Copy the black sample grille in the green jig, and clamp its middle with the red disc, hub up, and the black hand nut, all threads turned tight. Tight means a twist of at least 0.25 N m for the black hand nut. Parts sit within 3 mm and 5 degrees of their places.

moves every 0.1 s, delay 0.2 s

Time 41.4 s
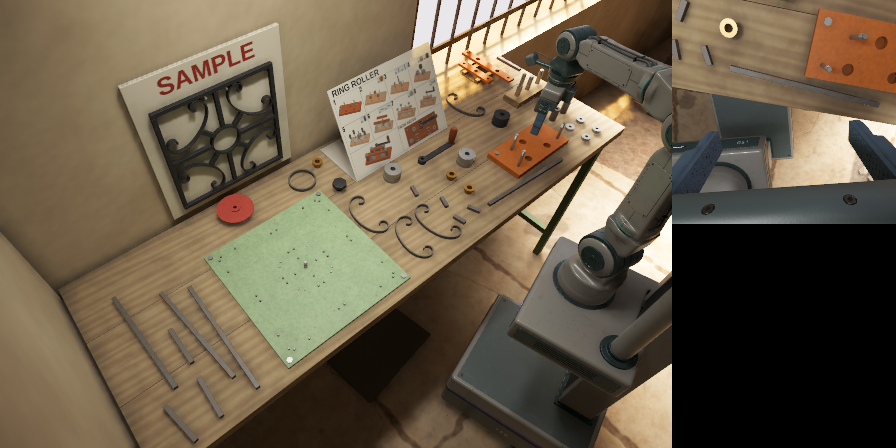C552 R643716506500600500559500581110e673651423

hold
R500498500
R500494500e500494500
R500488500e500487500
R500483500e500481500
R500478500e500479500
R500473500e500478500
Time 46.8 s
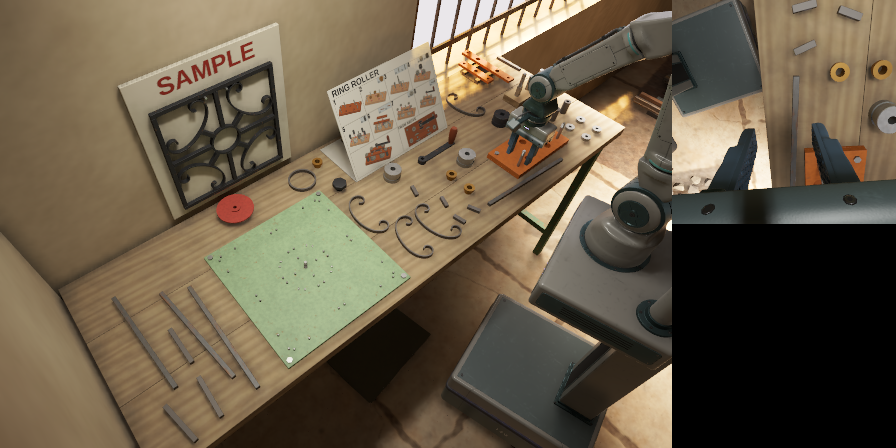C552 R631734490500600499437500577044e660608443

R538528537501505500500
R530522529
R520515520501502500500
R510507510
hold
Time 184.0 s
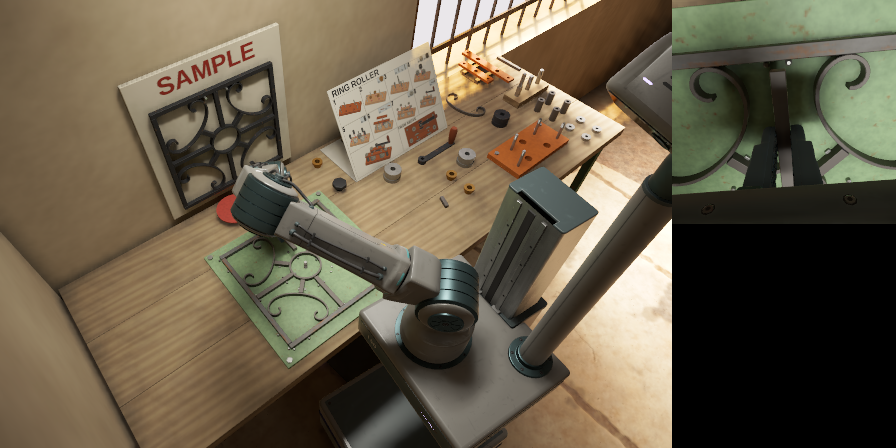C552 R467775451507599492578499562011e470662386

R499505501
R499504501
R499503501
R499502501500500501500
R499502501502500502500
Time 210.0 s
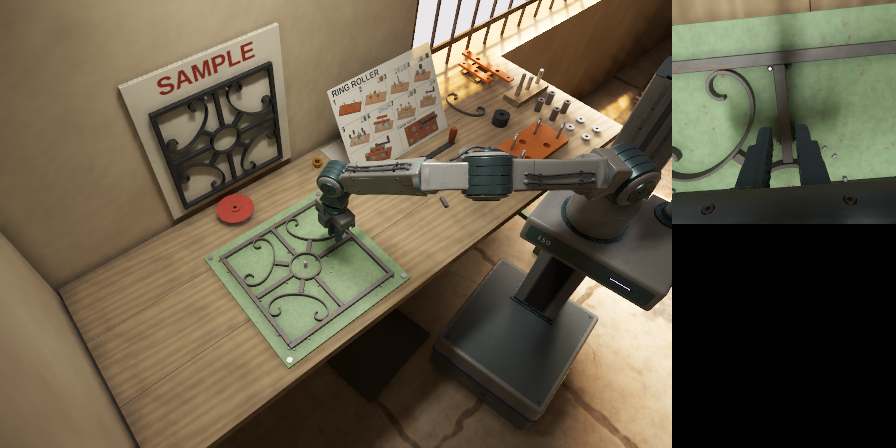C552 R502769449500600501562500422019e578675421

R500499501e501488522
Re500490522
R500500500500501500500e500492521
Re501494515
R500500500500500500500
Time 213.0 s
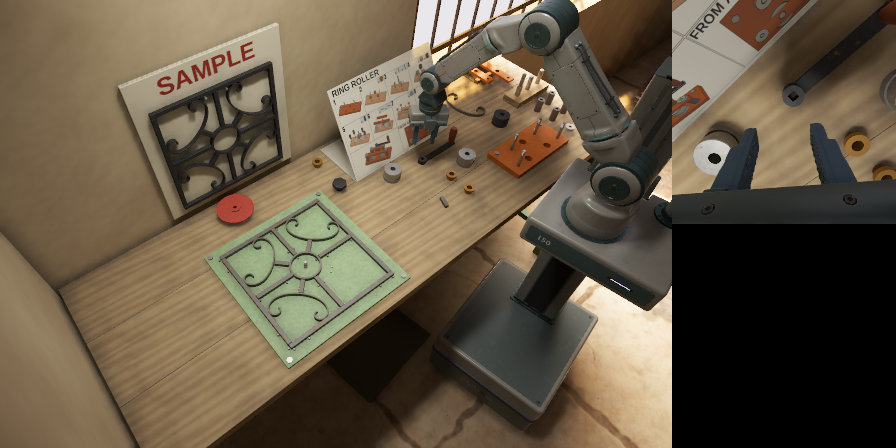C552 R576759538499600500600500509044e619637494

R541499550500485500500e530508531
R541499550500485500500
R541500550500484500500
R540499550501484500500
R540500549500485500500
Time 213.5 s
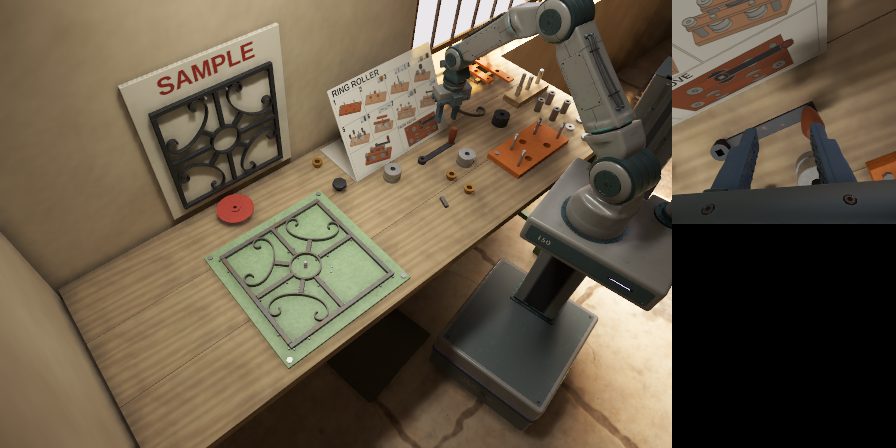C552 R597758564500600500593500537044e633642509

R539501548500485500500
R536505546500486500500
R532510540501488500500
R522515527501491500500e515522518
R512516514e509517512
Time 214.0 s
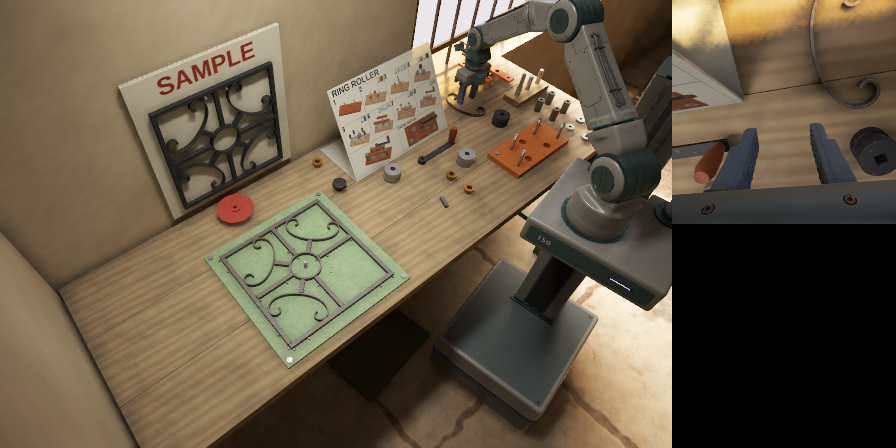C552 R617760588500600500580500560044e646653521

R504510505500498500500
R501504501
hold
hold
R494506505501498500474
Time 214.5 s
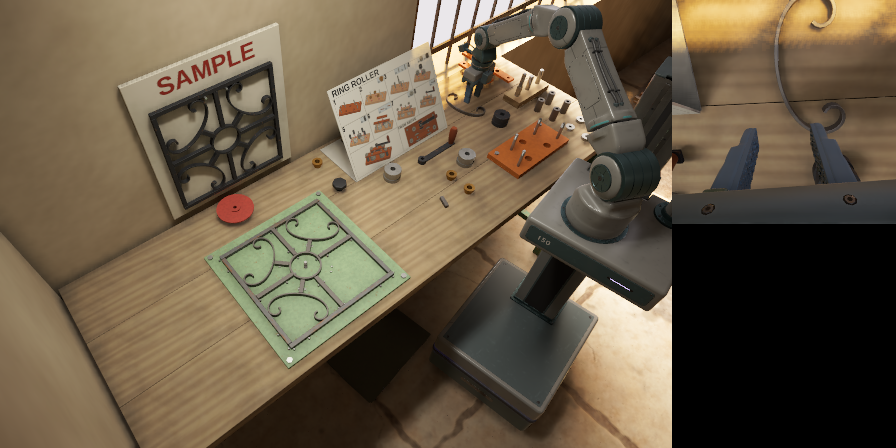C552 R622765593500600500576500565044e648658525

R489514510500496500500
R485523514500493500500
R485528516500492500500
R489528511
R494525505500498500500
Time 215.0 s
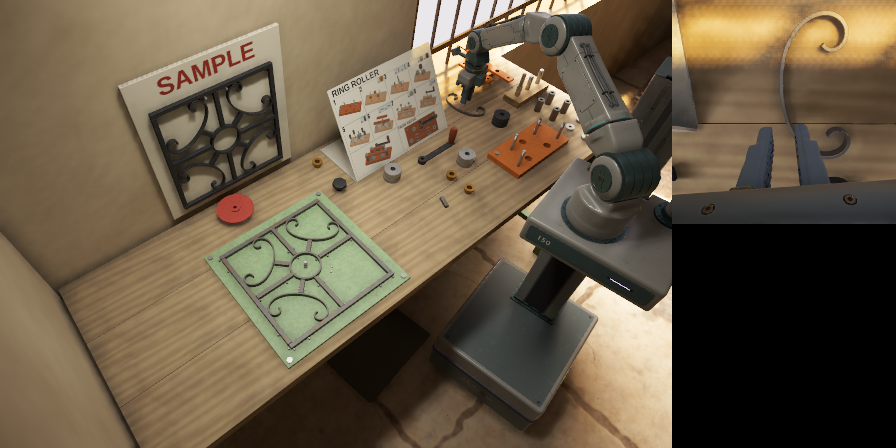C552 R617773599500600500570500571018e645669529

R499518502
R500514500
R500508500
R500505500
hold
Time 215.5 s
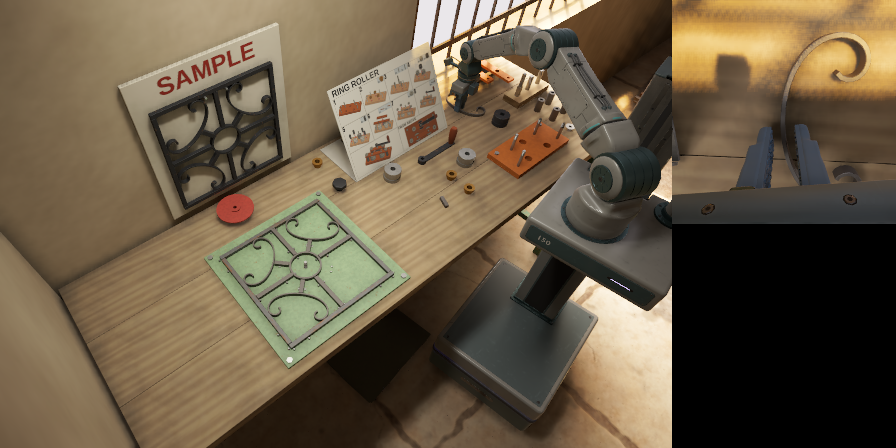C552 R615783600500600500569500573018e643677531

hold
hold
hold
R500500500500500500482
hold
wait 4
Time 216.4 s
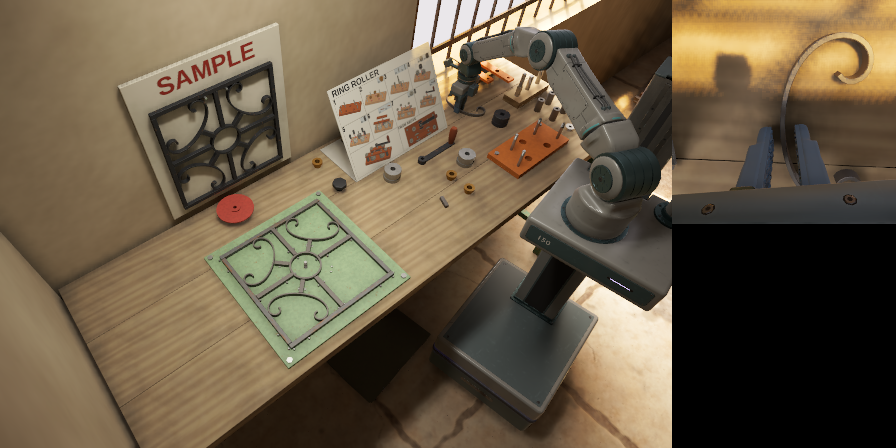C552 R616783600500600500569500573013e643677531

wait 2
R500494499
R500485499
R499473498
R498462496500502500500
R494456489500507500500
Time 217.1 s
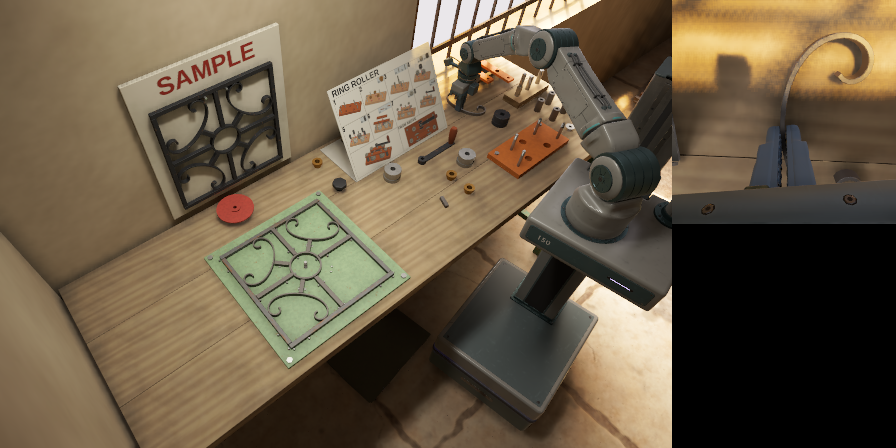C552 R615779600500600500569500573004e643673530

R489456479500513500500
R482464468500520500500
R476475457500527500500e486459473
R473486449500532500500
R470493445500535500500
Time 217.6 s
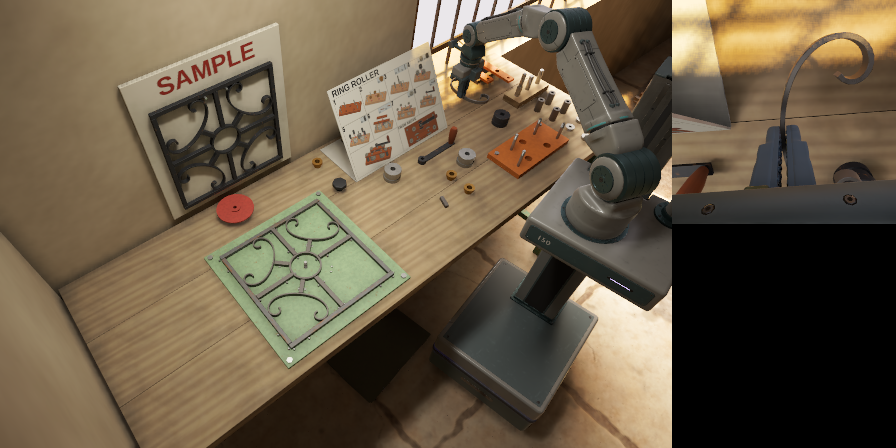C552 R610759590499600500583500555004e640653519

R469497444499534500500
R468499444499532500500
R469500445499528500500
R468500445500523499500
R467501446500519499500
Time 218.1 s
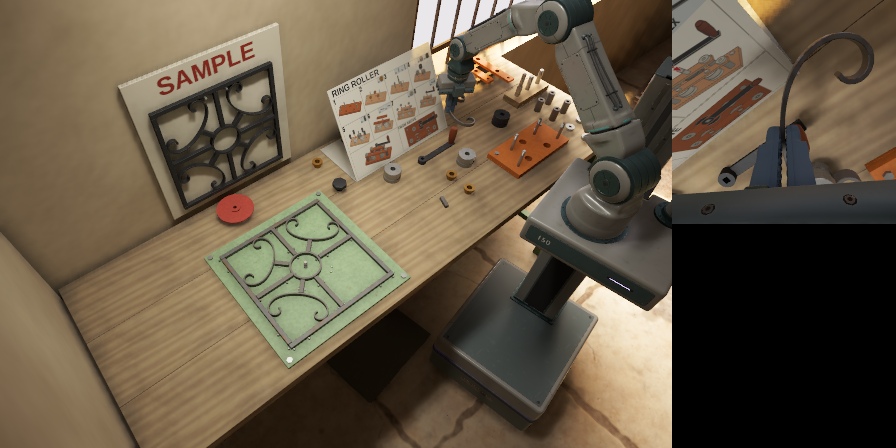C552 R594757562499600500600501499004e626639502

R466502445500515500500e479491470
R466503446500512500500
R467503446499509500500
R465503446499507500500
R465504447500504500500
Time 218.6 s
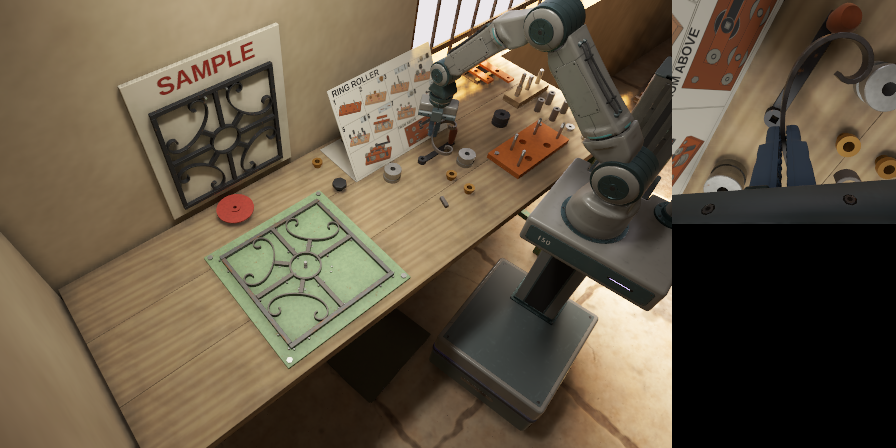C552 R576758534500600501595500470004e614635486

R465505447500502500500
R465505447500501500500
R465505447e482504472
R464505447500499500500e482506473
R464505447500497500500
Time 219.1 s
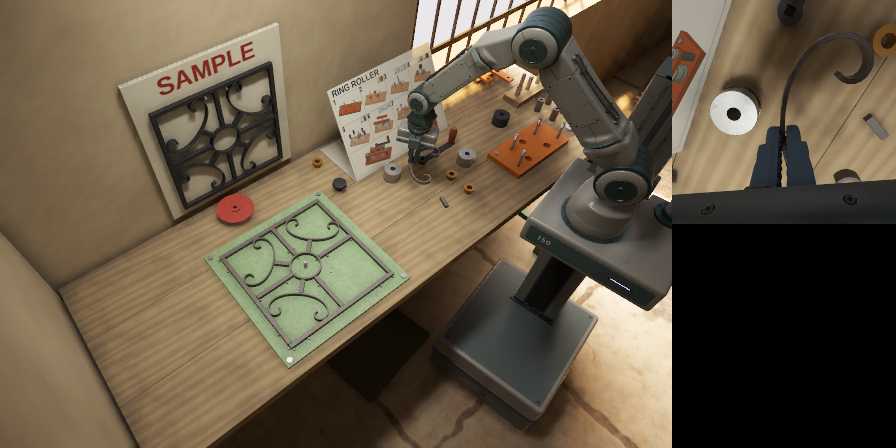C552 R558760507500600500593500464004e603636470

R464506447500495500500
R464506447500495500500
R464506448500495500500
R464506448499495500500
R465506448499494500500
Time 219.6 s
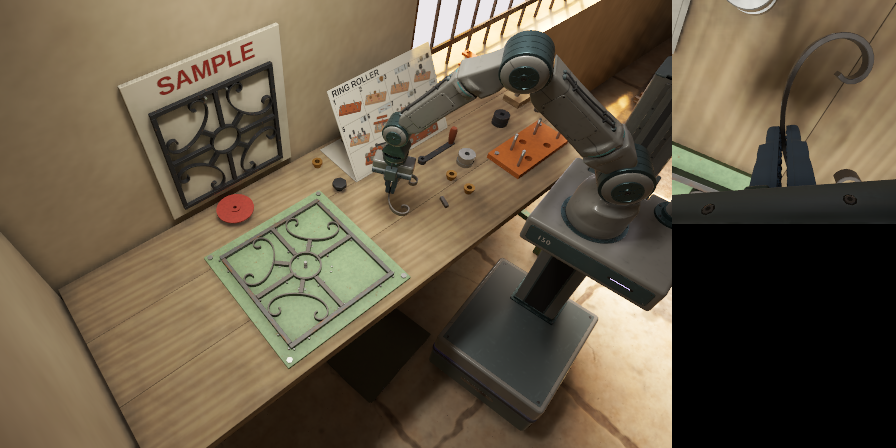C552 R538764480500600501596500470004e594641455

R465506448500494501500e485519475
R464505448500494501500e484522475
R464506448500495500500e484525475
R464506448500495500500
R466509450500495500500
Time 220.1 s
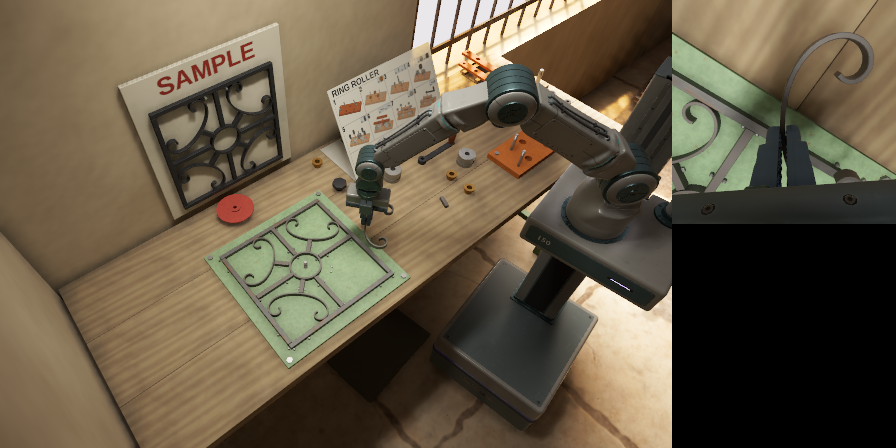C552 R519767453500600500598500480004e585652441

R469511454500495501500
R476514464500496501500
R485516478
R493514490499499500500
hold
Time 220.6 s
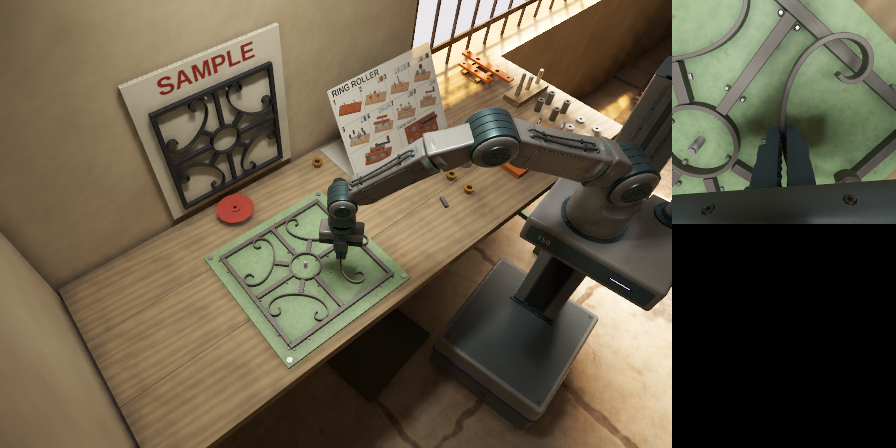C552 R504773431500600501599500488004e578668431

R499501500
hold
hold
R501503500
R501507500
